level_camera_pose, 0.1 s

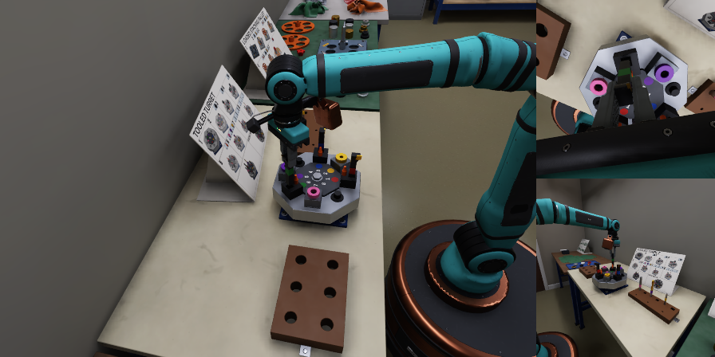R 13 556 646, 0 100 1, -53 0 85, 17. Camera 1573, -5 69 72, 100 7 0
R503639412500600501447500585017

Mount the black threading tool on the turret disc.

R503641411500600501447499585007
